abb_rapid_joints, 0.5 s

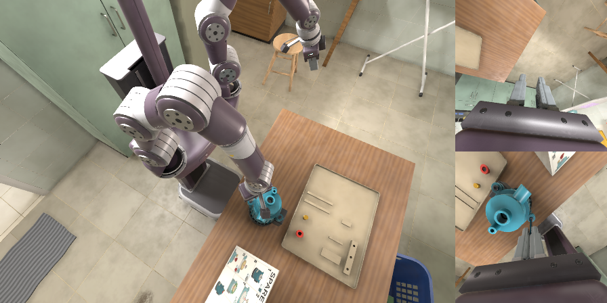R joints -12 9 33 113 0 25 -133, 358 -125 281, 1 0 -100, -57 -82 -1, 5. L joints 42 -11 25 120 -1 20 -20, 328 429 421, 32 30 -90, -38 91 16, 24. Torso joints 821. Base. Camera 395 -318 1004, -25 37 -89, 86 51 -3
T_ROB_R: MoveAbsJ [-12.0,8.8,33.2,112.9,0.2,24.6,-133.1], vmax, fine, tool0;
T_ROB_R: g_MoveTo 5.2;
T_ROB_L: MoveAbsJ [41.7,-10.6,24.6,120.2,-0.9,19.8,-20.0], vmax, fine, tool0;
T_ROB_L: g_MoveTo 23.7;
Set_torso [820.7];
Set_base [0.0,0.0,0.0];

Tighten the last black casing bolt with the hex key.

T_ROB_R: MoveAbsJ [-12.0,10.2,34.3,112.5,0.2,22.5,-133.0], vmax, fine, tool0;
T_ROB_R: g_MoveTo 0.0;
Set_base [0.1,0.1,0.0];
